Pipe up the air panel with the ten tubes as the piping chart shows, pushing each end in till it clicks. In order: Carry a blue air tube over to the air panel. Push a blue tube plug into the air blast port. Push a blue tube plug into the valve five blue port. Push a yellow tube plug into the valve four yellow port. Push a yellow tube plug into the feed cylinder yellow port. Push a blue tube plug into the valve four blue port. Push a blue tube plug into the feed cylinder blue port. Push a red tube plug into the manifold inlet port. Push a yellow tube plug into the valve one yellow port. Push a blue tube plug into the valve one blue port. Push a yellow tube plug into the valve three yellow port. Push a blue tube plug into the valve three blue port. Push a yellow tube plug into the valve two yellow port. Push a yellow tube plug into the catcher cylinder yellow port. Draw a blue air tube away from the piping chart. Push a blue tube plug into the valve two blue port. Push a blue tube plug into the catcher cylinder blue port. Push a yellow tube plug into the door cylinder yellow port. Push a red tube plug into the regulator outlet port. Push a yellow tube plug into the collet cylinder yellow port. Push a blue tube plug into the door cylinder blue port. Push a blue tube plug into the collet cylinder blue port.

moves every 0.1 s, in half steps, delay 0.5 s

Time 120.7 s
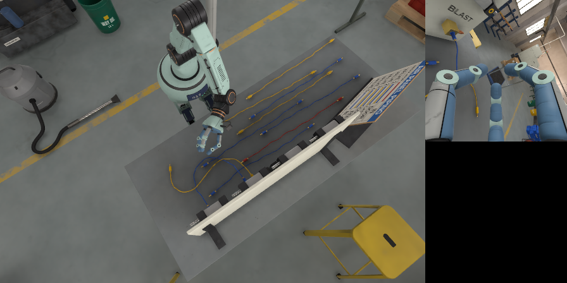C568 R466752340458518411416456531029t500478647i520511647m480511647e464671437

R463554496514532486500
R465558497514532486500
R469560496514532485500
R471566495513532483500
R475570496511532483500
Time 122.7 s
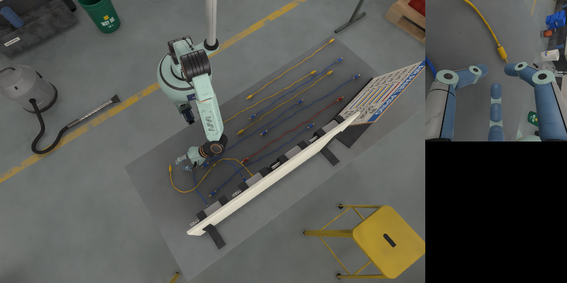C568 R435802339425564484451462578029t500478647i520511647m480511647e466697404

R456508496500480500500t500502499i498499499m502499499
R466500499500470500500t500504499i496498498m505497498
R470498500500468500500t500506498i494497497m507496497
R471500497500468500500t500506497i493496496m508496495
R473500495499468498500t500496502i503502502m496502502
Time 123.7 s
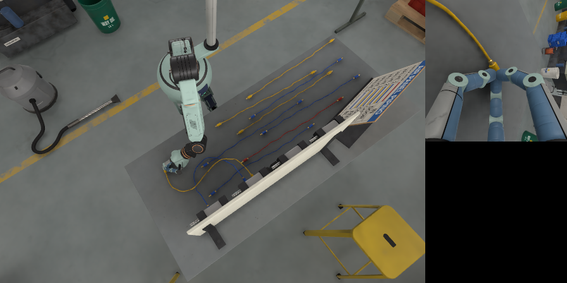C568 R414808335429564470437461567000t500492644i507504644m494503644e456697401

R476502485499468498500
R475502483499468498500t500497501
R476502481500468500500t500497502
R477502478500468500500m499500500
R479502478499468498500t500496502
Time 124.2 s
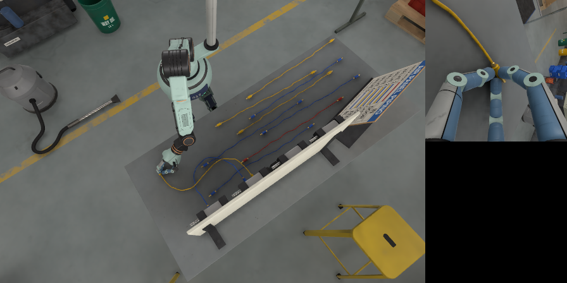C568 R407808332441564451420461546007t500489646i511506647m490506646e449692403

R479502478499468498500
R481504477500468500500
R482504474500468500500t500495502
R484504472499468498500
R486504471499468498500
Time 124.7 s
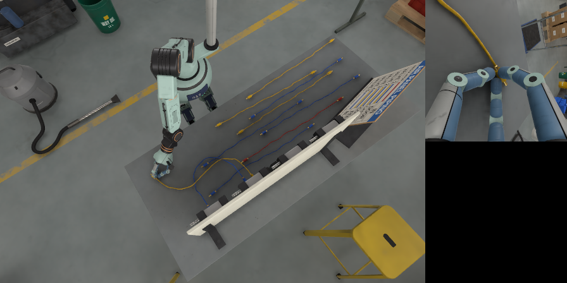C568 R401808327458564436410461520007t500489646i511506647m490506647e440690404

R486504471502466499500
R489504468500466500500t500494502
R491506469499468498500
R493506468499468498500t500494503
R493506468500470500500
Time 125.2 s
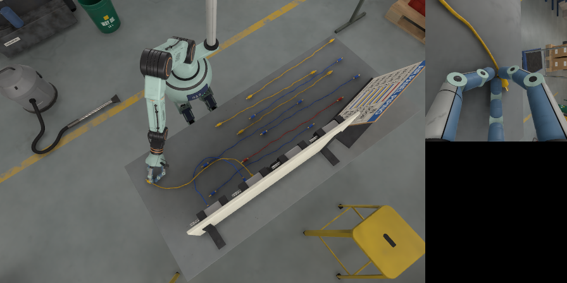C568 R397807321478564426408462494007t500489646i511506647m490506646e430691404

R494506472500474500500
R499504479500478500500t500487503i506504500m493503501
R507492489500490500500t500480503i509506500m488506501
R516480497499504498500t500478502i508505500m487507500
R521478499497518499500t500482501m493504500
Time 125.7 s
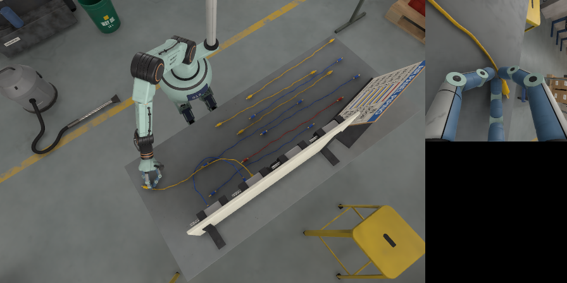C568 R394807313501564423414461467008t500489646i511506647m490506646e421695402

R520482495498530501500t500493500m499501500
R517486494498536501500t500506499
R515488495498536501500t500510499m502499500
R513490495499536503500t500509499
R514492497499538503500
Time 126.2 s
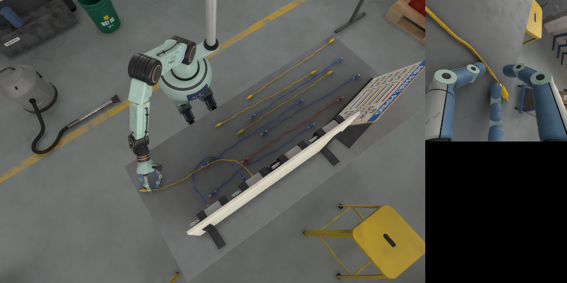C568 R396805311507564424417462460034t500470648i518511647m479512647e418696402

R513492495496538501500
R513492495497538503500
R511492496499538503500
R511492496499538503500
R511494496499538503500
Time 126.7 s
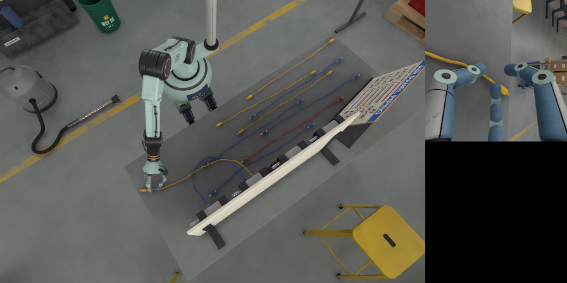C568 R400802310482563425409461489030t500476647i519511647m480511647e429692403

R511496496498540501500
R511496496498540501500
R514496497501538502500
R514496497501538502500
R513496495499538503500
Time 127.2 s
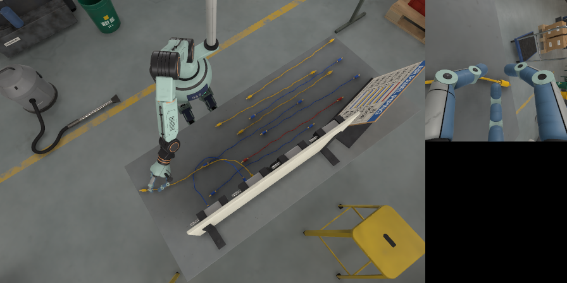C568 R403799309458562433410461521030t500477647i519511647m480511647e439692402

R513496495499538503500
R513496495499538503500
R514496493499536503500
R514498493499536503500
R514498493499538503500
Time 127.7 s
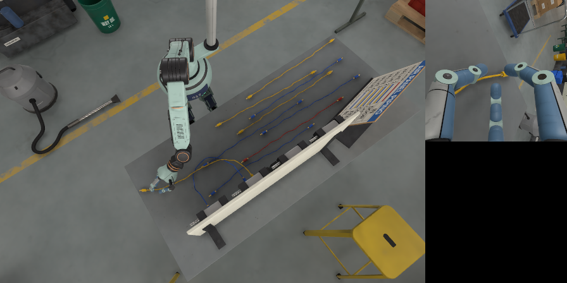C568 R406798308437561452423460550030t500477647i519511647m480511647e447697399

R514500493501536502500
R516502492501534502500
R514504493499530503500
R509506495499524503500
R505508496498518501500
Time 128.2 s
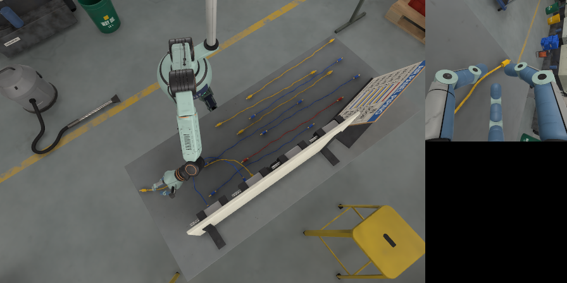C568 R409797307423559476446460574030t500477647i519511647m480511647e452708393

R502506499500510500500
hold
hold
R480502503
R460506506500498500500
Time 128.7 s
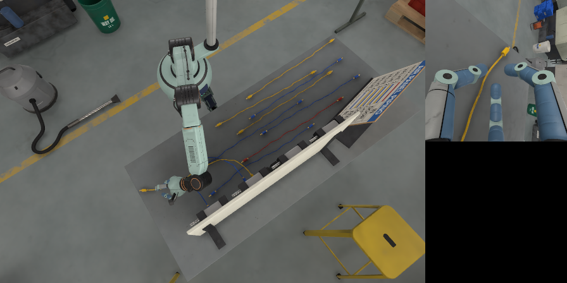C568 R413798306419559498468459586030t500477647i519511647m480511647e455724386

R448510508500496500500
R448512508500496500500
R454510508
R468506505500498500500
R482502504
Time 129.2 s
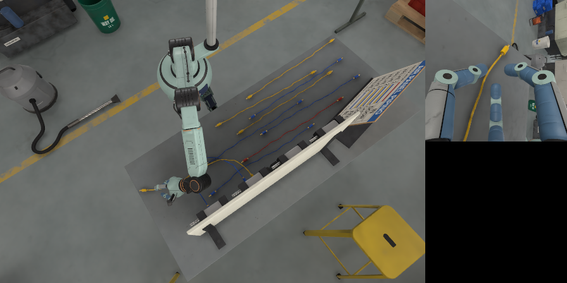C568 R410799306419559500470459586030t500477647i519511647m480511647e454727385

hold
hold
hold
R482504498
R463510498
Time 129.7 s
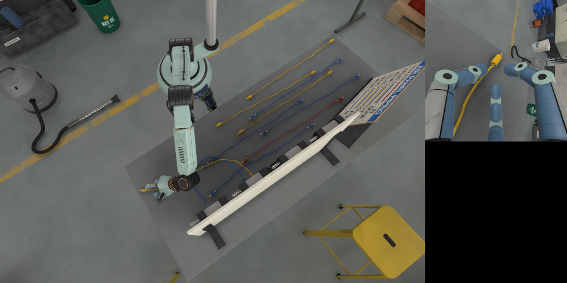C568 R399801308419559498468459586030t500477647i519511647m480511647e448723385

R451520498
R451528498500498500500
R468532499
R485530501t500506500i495497500m505497500
R496522501t500510501i490494500m510494500
R496522501t500506502i492495500m506494501
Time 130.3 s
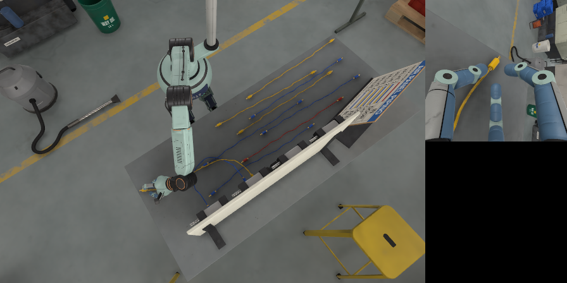C568 R395802308419559498468459586030t500477647i519511647m480511647e446724385

R496518501t500498501i495497498m502496499
R497518503t500498499i494497495m504492495
Rt500500498i493496494m507489493
R497514503m506489495
R499512504t500501501i495497498m507489496
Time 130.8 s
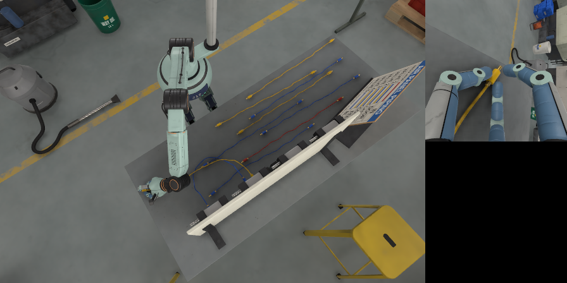C568 R388808308419558497468460586016t500487645i516509647m487511646e442727384

R499510504
R499508503
Rt500502500i496498498m507489495
hold
R499508503
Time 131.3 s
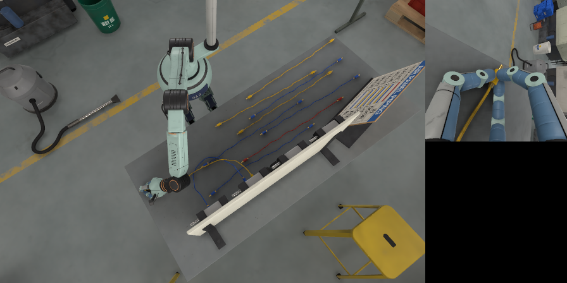C568 R387808307419558497468460586007t500490643i508505643m490511645e442728383

R499504503i496499498m507488494
R499498503
R499490503
R500482500i499500500
R504466499t500503498i502500501m503493497
R506456500t500501499i505502502m500496498
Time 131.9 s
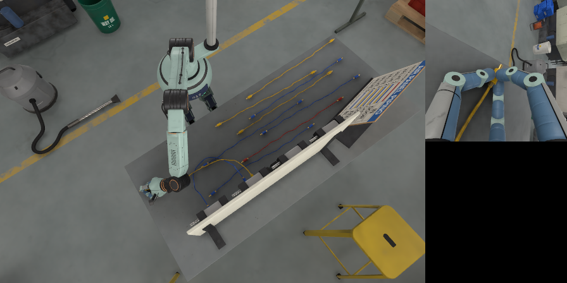C568 R387808308419558497467460585006t500490644i507504643m490510646e442727384

R507452502t500502499i504502502m500496499
R506456500
R504472499m502497499
hold
hold
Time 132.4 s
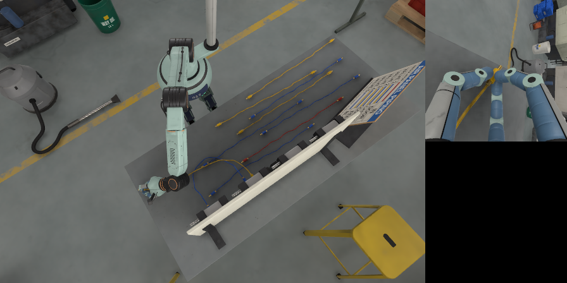C568 R388803308419559497467459585006t500486646i505503642m489508646e442724385

Rm504497498
R501496502
R503480501499492504500
R506460500498480507500
R513448500497474510500
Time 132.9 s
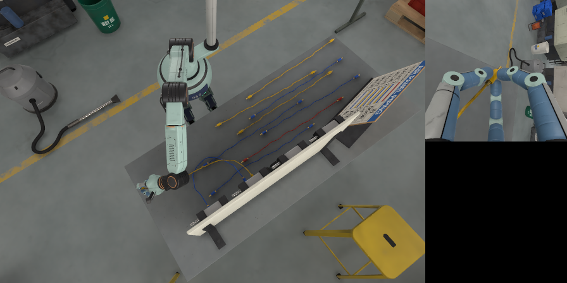C568 R389795308419559497467459585010t500486646i509505644m487508646e443719387

R517446500498470511500
R521450499498470511500
R523456500498470511500
R525460500498468511500
R527462499495468510500t500503499m503498499
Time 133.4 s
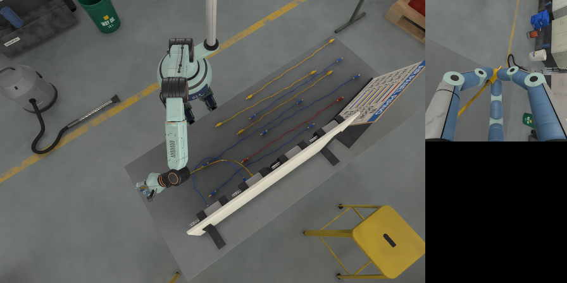C568 R390789308418556489461459582010t500486646i509505644m487508646e444714389

R527464499494470508500
R529466498496468508500
R528470496496468508500
R528472496496468506500
R528472496495468504500
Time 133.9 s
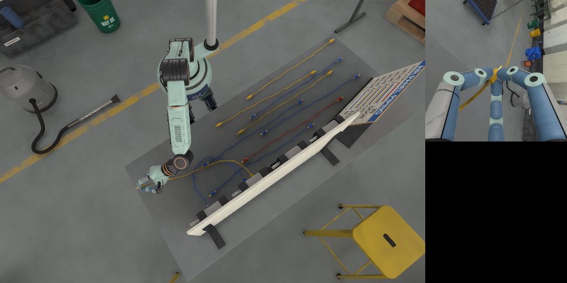C568 R396777307419546464444455570010t500486646i509505644m487508646e447698398

R531472498495466504500
R531474498495466504500
R530474496497466503500
R530476494498468501500t500504498i498499499m505496497
R530478496498468501500t500503499i499499500m504497498
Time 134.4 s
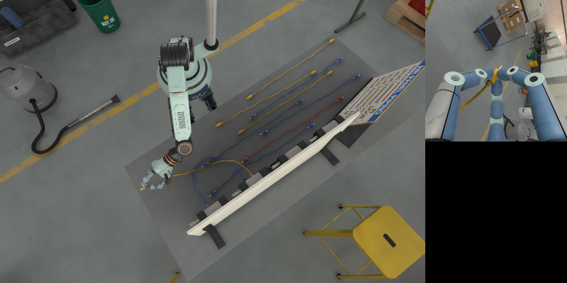C568 R404768306430538439429454553009t500487645i509505644m488509646e448688407

R530478496500466500500t500504498i498499499m505496497
R532478493501466497500t500503499i500499500m504496498
R532478493501466497500i499499500m505495498
R533478492502466499500t500504498i498499499m506495497
R533480492504466499500t500506497i497499498m507494496
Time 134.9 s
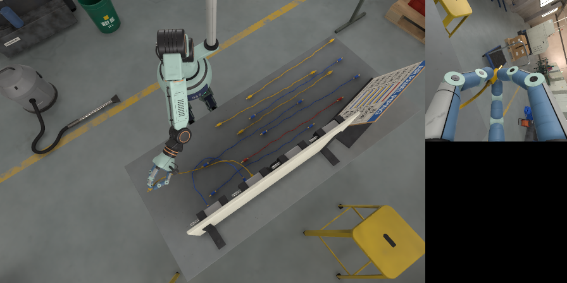C568 R413761304451534420417453531009t500487645i508505644m488509646e447680416

R535480492506466498500i496498498m507494496
R535480490508466497500t500507497i496498498m508493495
R537482489508466499500i497498499
R537482489508466499500t500507497m508492495
R538484489510466499500
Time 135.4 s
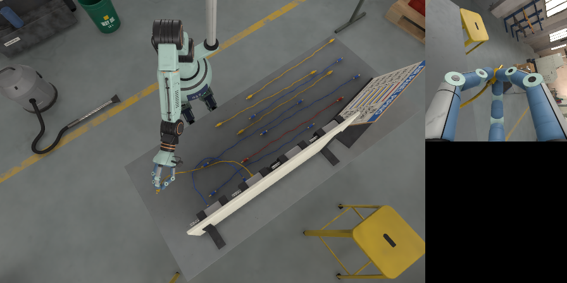C568 R422755302478535409412453503007t500488645i506503643m489509646e444675422

R538486487511466500500
R540488486511466502500
R541490483511468502500
R542492481513468502500
R543494478514468504500
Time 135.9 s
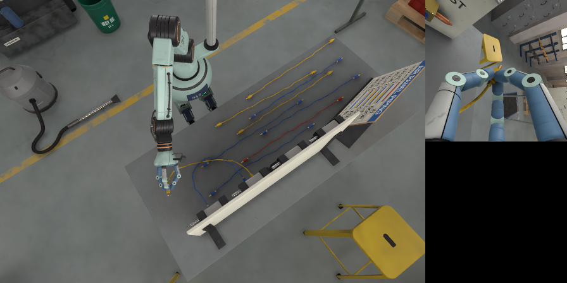C568 R432750300506542409415455474005t500488645i505503643m489509646e442673425

R545496476512468504500i500498499m506492496
R544502470510470505500t500506497i501499500m505493497
R544506463510472505500t500505497i502500500m504493497
R539512461508482504500i501500501
R530514466t500505498
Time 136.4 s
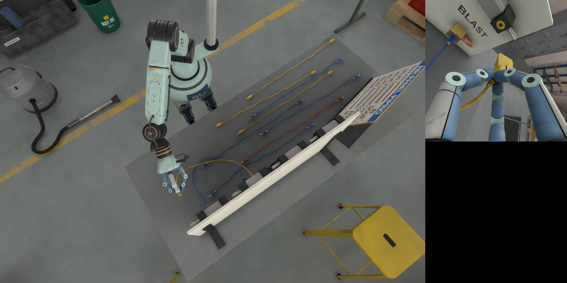C568 R444747295530551419428457446005t500488645i505503643m490509646e440675422

R516508479t500502499i503501502m502495498
Ri501502501
R500498500
Ri500501500
hold
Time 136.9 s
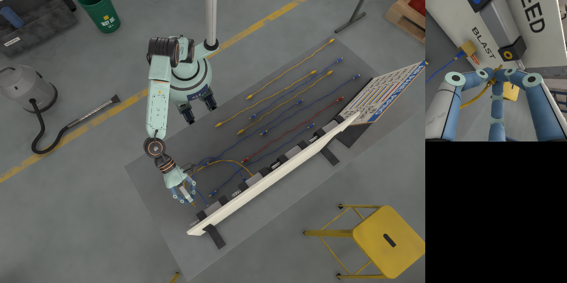C568 R456748286544559433444460428006t500488645i506503643m489509646e439684411

hold
hold
hold
hold
hold
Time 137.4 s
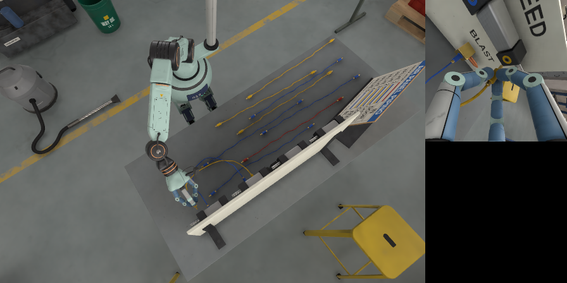C568 R457749284545559432443460428008t500487645i507504644m488509646e440686408

R506494494506500504500t500504498i499500499
R513488489511502507500t500505498i499499499m503495498
R512492487m504495498
R507500489503502501500
R502502493
R499502496
R499504496
R501504496
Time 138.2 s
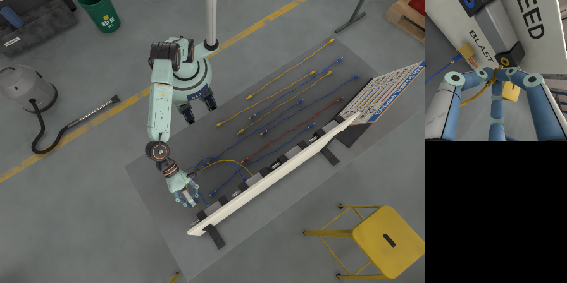C568 R458747283543562434444461427007t500488645i507504644m488509646e440687407

hold
R503498497
R503498497
R503500497
R503500497
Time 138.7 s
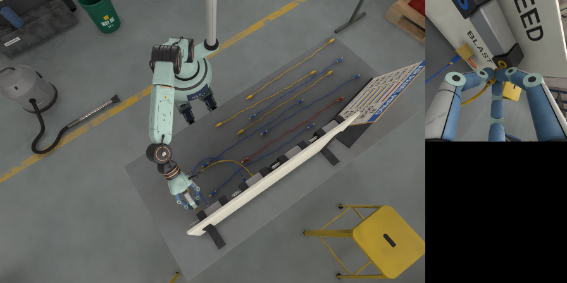C568 R459748281542563435444462427007t500488645i507504644m488509647e441689406

R504500494
R504502494
R504502494i498499499m507495496
Rt500506497i497498498m508494495
Rt500507497i496498498m510493495
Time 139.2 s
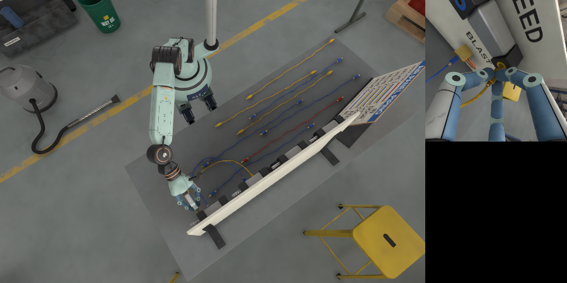C568 R460748280542563435444462427007t500488645i507504644m488509647e441689405

R503500497t500508496i496498497m510493494
Rt500509496i495497497m511492494
Ri494496497m512491493
Rt500509495i495497497
Rt500506497i496497498m509493495
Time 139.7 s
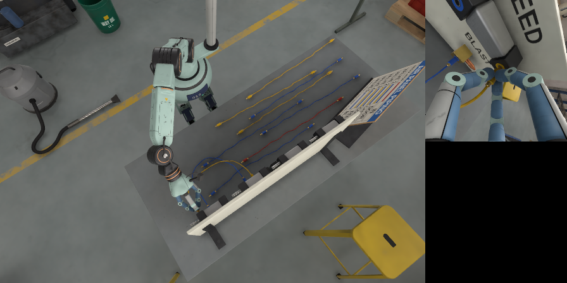C568 R460748280542563435444462427006t500488645i506503643m488509646e441690405

R501502497t500502499i500500499m501498499
R501500502497500499500t500497501i502501500m496502501
R499504504489498493500t500495501i504502501m494503502
R499506504480498486500t500493501i507504502m493502501
R497508503474500481500
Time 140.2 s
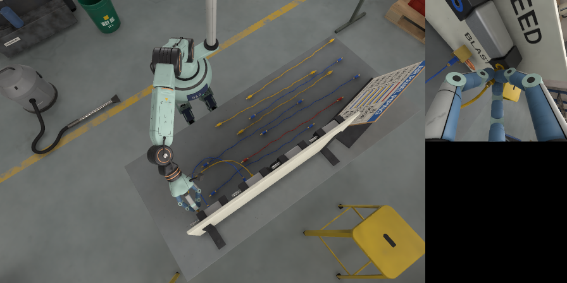C568 R460748280542563435444462427002t500490645i504502642m491508646e441690404

R497508503472500482500
R497508503471500483500
R497508503471498483500
R497508503472498482500
R495508504472500480500
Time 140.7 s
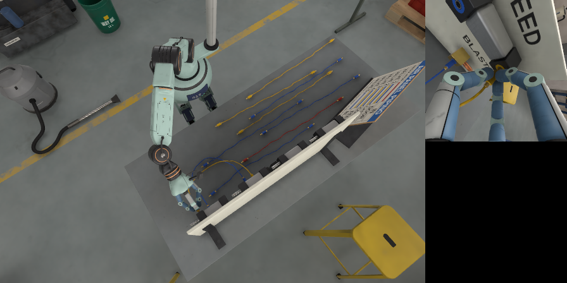C568 R461748280546556430442459429010t500486645i507505643m487511646e441689406

R494506502472500482500t500499501i503501501
R496504501478500486500i504502502
R498504501487500492500t500498501i504502502
Rm499499500
Ri502501501
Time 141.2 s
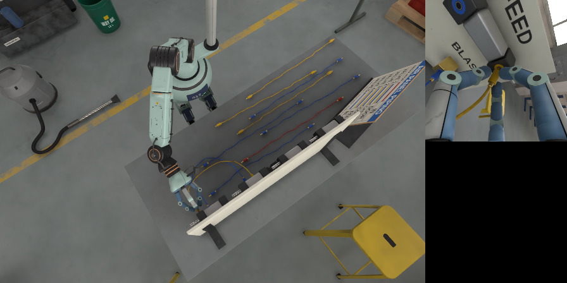C568 R460750281553529420436452440017t500483645i511507644m484510646e439689405

hold
R500502500
R498504501t500505498i494497497m506497497
R496506501t500505500i496498500m504498500
R498506501
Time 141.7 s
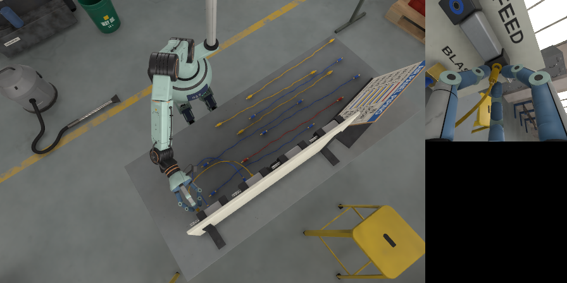C568 R459751281555510417431450448021t500481646i515509646m484510646e438693402

Rt500503501i499499501m501499501
Rt500504500i497498500m503498500
Rt500505500i496498500m504498500
Rt500499500i501500500
Rt500507497i492495496m507496496
R500500500t500517490i480488486m519489486
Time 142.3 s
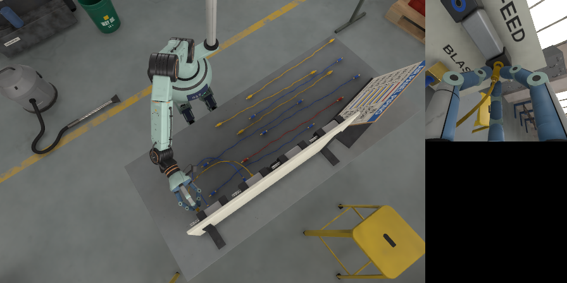C568 R458752281555510417431450448014t500485646i513507646m487508646e437694401

Rt500520489i477487484m521488484
R500496500t500518489
R501494497
R504494494m519488486
R509498488t500518489i477486483m521487485
R510500486t500520487i474484480m523486482
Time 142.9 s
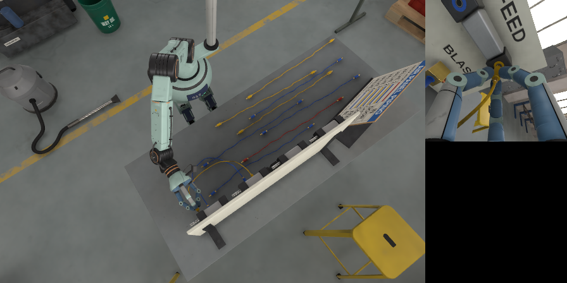C568 R458752281555510417431450448008t500488647i511506646m490506646e437694401

R511500483t500523486i472483477m526484479
R511498483t500524485i471482476m527484478
R511500483
hold
hold
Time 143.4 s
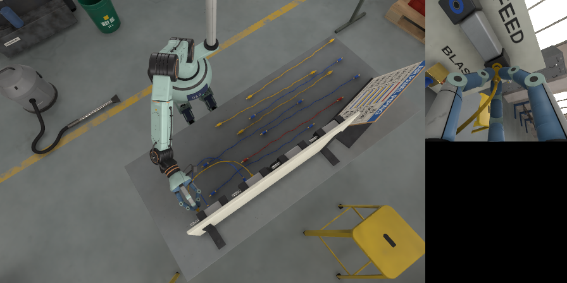C568 R459751281555511417431450448007t500489646i510506646m490506645e438694401

R507498491
hold
R506498492
R502500499
R498498505t500518489i477487483m522488484
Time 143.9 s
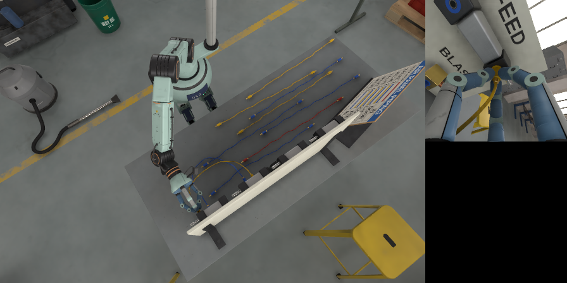C568 R460751279555511417431450448006t500489645i510506645m491505645e438695400

R496498506t500506497i491495496m508495496
Rt500499500i501500500m499500500
Rt500497500i502501500m498501500
hold
R499500503
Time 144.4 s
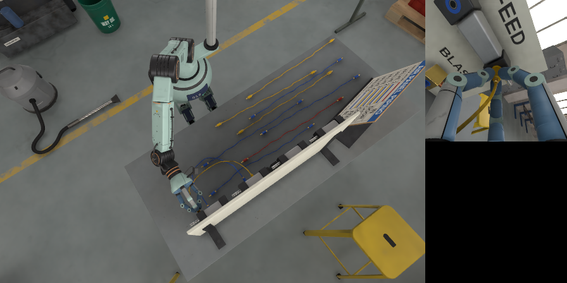C568 R460751279555511417431450448006t500489646i510506645m491505645e438695400

R498498505t500495500i504502500m496503500
R490490519t500493500i506504500m493504500
R481482536t500493501i506503501m493504501
R488468557502494499500
R505460575503488501500i503501500
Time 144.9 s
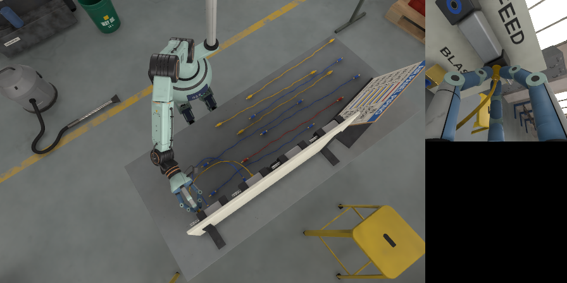C568 R460751280555510417431450448012t500486646i512507646m488507645e438694401

R528466586505484502500t500499500
R551480590506482504500i501501500
R565492589506478504500
R570500585506476504500
R572506583506474506500
